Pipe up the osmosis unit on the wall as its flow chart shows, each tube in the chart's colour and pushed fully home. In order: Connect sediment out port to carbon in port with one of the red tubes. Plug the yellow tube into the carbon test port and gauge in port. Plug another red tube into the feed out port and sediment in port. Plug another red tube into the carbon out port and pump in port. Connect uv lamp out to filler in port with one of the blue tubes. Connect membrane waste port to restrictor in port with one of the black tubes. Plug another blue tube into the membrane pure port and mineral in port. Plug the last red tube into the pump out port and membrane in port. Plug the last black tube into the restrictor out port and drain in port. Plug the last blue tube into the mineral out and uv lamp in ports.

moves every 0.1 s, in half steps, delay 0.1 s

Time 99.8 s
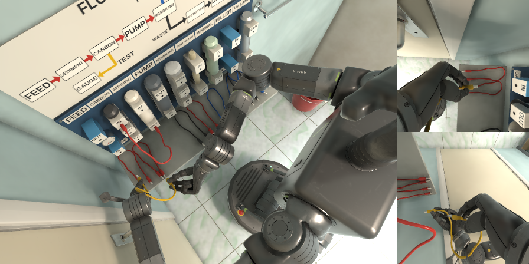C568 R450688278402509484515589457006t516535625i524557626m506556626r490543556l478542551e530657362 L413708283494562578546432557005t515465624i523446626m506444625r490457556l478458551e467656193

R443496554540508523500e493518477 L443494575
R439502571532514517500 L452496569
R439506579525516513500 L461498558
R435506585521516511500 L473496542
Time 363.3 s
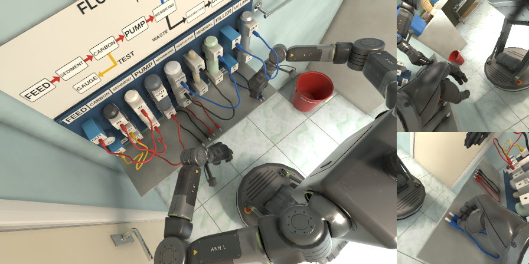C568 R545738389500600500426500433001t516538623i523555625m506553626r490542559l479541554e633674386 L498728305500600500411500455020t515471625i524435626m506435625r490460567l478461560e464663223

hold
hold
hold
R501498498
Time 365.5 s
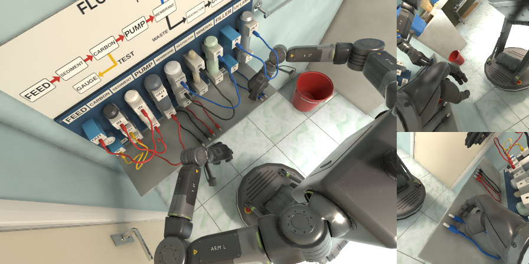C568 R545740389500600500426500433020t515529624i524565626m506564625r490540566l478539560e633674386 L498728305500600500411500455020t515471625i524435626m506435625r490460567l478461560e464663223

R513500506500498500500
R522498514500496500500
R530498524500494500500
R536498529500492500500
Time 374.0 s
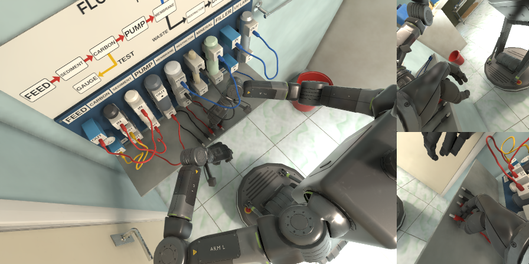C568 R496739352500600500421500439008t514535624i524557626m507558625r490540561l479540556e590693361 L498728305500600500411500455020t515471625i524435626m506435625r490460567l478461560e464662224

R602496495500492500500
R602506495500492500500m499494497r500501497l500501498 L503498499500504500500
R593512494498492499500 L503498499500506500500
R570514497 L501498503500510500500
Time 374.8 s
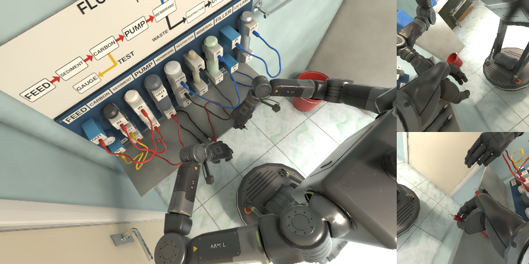C568 R524740351500600501426500433009t514534624i524557626m506558625r490541557l479541552e616700366 L497729308500600500407500463020t515471625i524435626m506435625r490460567l478461560e464665230

R500498500498500499500t500499500i500502500m500502500 L486508598500514500500
R499500502488500493500t500498500i500503500m500502500 L481510606500512500500
R497502505477502483500t500494500i500508500m500506500r500500502l500500502 L478510604502510501500
R493506512464502471500t501495500i500508500m500506500r500499504l500500503 L473510596502508501500
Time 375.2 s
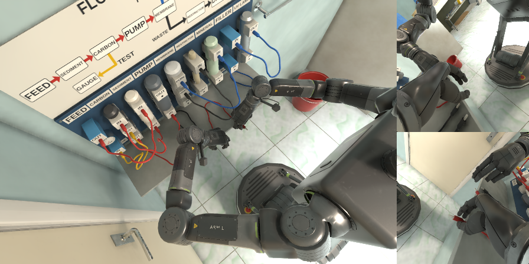C568 R523741351503600496426500433014t514532624i524560626m506561625r490541558l478541553e613699366 L494731327501600499404500471020t515471625i524435626m506435625r490460567l478461560e465669251

R490506513458500462500i500505500l500500503 L471508581
R491506511460498463500r500498503l500500503 L473506559
R493504507469498471500r500500502 L477504537
R498502503483500482500r500500502
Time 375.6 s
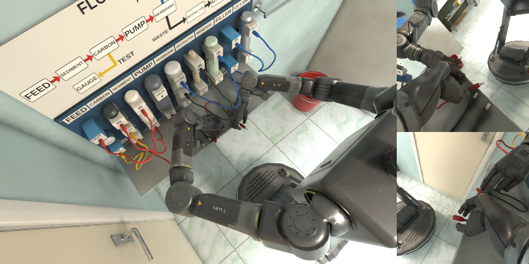C568 R522742353525592471426499433024t515527624i524566626m506566625r491539563l478540557e599695365 L488733341501600500403501474020t515471625i524435626m506435625r490460567l478461560e469670264

Rr499501503l501499502 L497496505
hold
hold
hold
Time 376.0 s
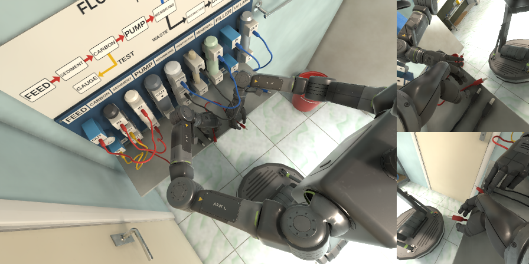C568 R522742353530589467426500433024t515527624i524566626m506566625r490540566l479540559e597694365 L487733343500600500403500474020t515471625i524435626m506435625r490460567l478461560e469670265

hold
hold
L501500498
hold
hold
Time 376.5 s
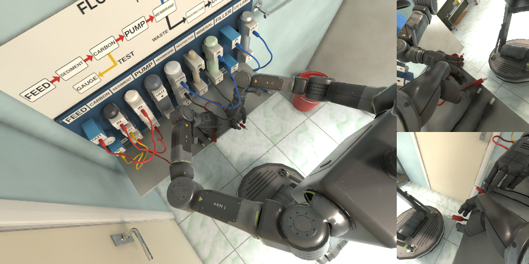C568 R522742353530589467425500433024t515527624i524566626m506566625r490540566l479539559e597694365 L487733343500600500403500474020t515471625i524435626m506435625r490460567l478461560e469670265

hold
R503498499502490501500 L505498492500504500500
R504498500502482504500t500503500i500495499m500498500 L511498483500510500500
Rt500505500i500493499m500495500 L517504473500516500500
Rt500505500i500494500 L519510469500518500500
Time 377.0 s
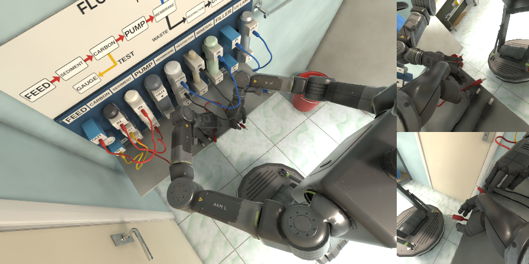C568 R522742353531590469429500429023t515528624i524565626m506566625r490540566l479539559e596693365 L487733341500600500403500476020t515471625i524435626m506435625r490460567l478461560e469670264

Rt500504500i500496500m500495500 L517522473499516502500
Rt500504500i500495500m500495500 L514528478499514502500
Rt500504500i500495500m500495500 L510530487
Rt500499500i499500500m500495500 L506522494t500497500i500504500m500502500
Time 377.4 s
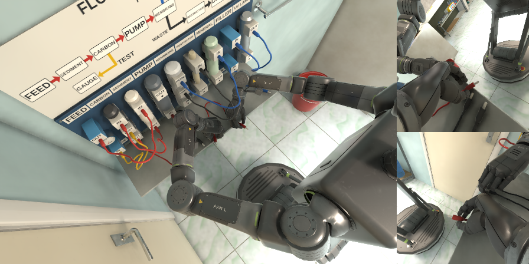C568 R523742353531590470431500428010t515533625i524558626m506559625r490540566l479539559e595693365 L490738336500600500401500488020t515471625i524435626m506435625r490460567l478461560e469672263

Rm500495500 L503512499t500494500i500506500m500504500
Rt501506498i499496499m500499499 Li500506500m500505500
Rt501512497i500494498m500499498r500501498l500500498 Lt500495500i500506500m500505500
Rt500510498i500495499r500500497 Lt500500499i500502499m500505500
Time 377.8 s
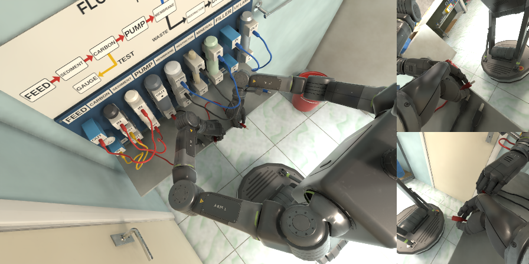C568 R523742353531590470431500428010t515532625i523558626m506556626r490540566l479539559e595693365 L491740336500600500401500488012t515467625i524440626m506438625r490460567l478461560e470673263

Rm500497499l501500497 Li500501499m500505500
Rt501509498i499495499r500500497 Lt500493498i499504499m500501499r500500499l501500499
Ri499494498m500496498r500500497l501501498 Lt501487497i499506499m500501499r500500497l501499498
Rt501510497m500495498l500500498 Lt501484496i499507498m500503498l501500497
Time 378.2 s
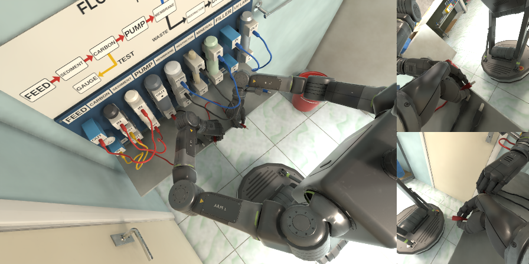C568 R523742353531590470431500428008t515535625i524557626m506558626r490540562l479540556e595693365 L491740336500600500401500488010t515467624i524442626m506441625r490460566l479461559e470673263

Ri499494498r500500497l500500498 L504492498500498500500t501486496i499508497m500505497r500500497l501500497
Rt501511497l500500498 L507488497500494500500t502488496r500500497
Ri498494498r500501497l500501498 L513484491502484501500r500500497l500500497
Rm499495498l500501498 L520486487502472501500r500500497
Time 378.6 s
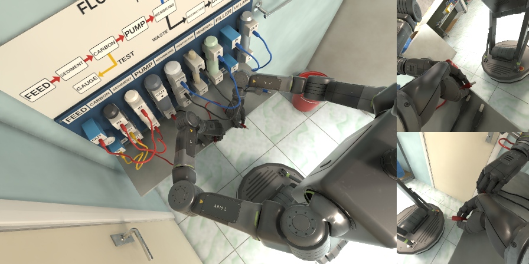C568 R523742353531590470431500428007t515535625i525556626m507557626r490540559l478540553e595693365 L491739335500600500401500486008t514465624i524442626m506440625r490460562l479461556e469673261

Rt501512497i498493498r500501498l500501498 L526496481500464500500
Rr500501499 L528506482500460500500t502487496i498507498r500500497l500499498
Rt502512496m500494497l500501499 L524514484500464500500
Rt502513496i499492497r500502499 L519512488501474498500t502490497i499505498m500504498
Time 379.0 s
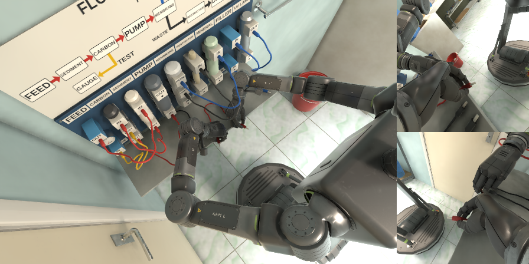C568 R523742353531590470431500428007t514535625i524556626m506557626r490541557l478541551e595693365 L495739333499600500406499467008t514465624i524442626m506441625r491460559l479461554e467673253

R503498499 L511508493501486498500t501497499i500502499m500501499r500500501l500501501
L507502497500494500500t500501500i501500500m500499500
Rt502514496 Lt500501500i500499500m500499500
Lt500502500i500498500m500498500
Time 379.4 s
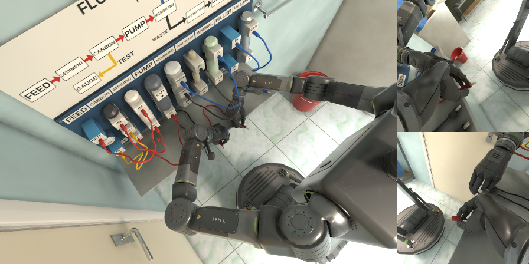C568 R523742353531590470431500428007t514535625i525555626m506557625r490543556l478542551e595693365 L497741331500600500411500455011t514467625i525442626m507439625r491461559l479461554e467674249

Rm499493497 Lt500502500i500497500m500498500
Lt500505500i500493500m500495500r500500501l500500501
Li499493500r500500502l500500503
Lt501504500
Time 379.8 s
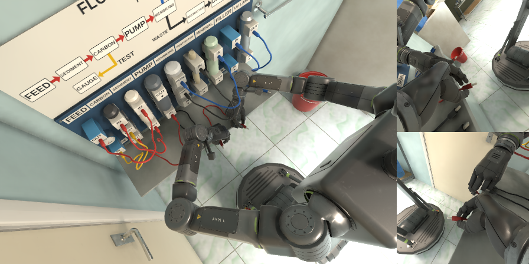C568 R523742353531590470431500428006t514535625i525555626m506557625r490543556l478542551e595693365 L497741331500600500411500455019t514470625i525436626m507436625r491461560l478461554e467674249

Li499499500r500500502l501500503
Lr500500502l500499503
Ll500500502
L502498501498500499500r500500502l500500502
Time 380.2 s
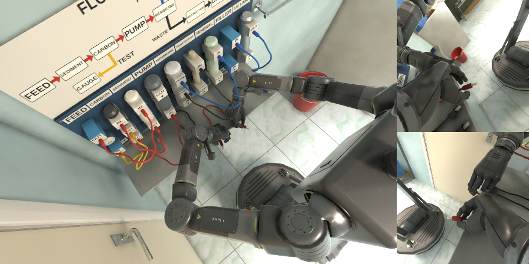C568 R523742353531590470431500428006t514535625i525555626m506557625r490543556l478542551e595693365 L497741331500600500411500455024t515473625i524434626m507434625r491461562l479461558e467674249

L499500502489496491500
L497502505477494483500r499500502
L495506511461490476500
L495506516451488472500r500499501
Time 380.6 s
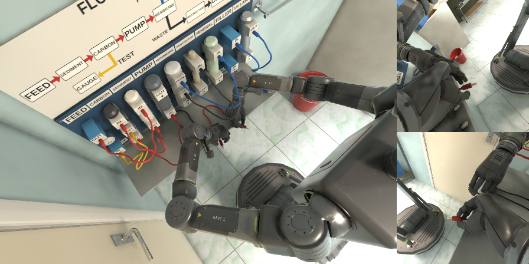C568 R523742353531590470431500428006t514535625i525555626m506557625r490543556l478542551e595693365 L497741331507599490412502453024t515473625i524434626m507434625r490461565l479461560e469675255

L495506516452488475500r500499501
L498504511462490481500
L500502504478496491500
hold
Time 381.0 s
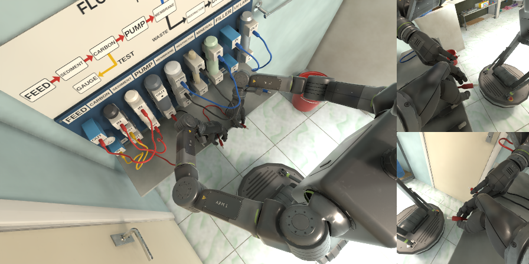C568 R523742353531590470431500428006t514535625i525555626m506557625r490543556l478542551e595693365 L496742333524590465416501446024t515473625i523434626m507434625r490460566l479461560e473676268

hold
hold
hold
L503498499500510500500
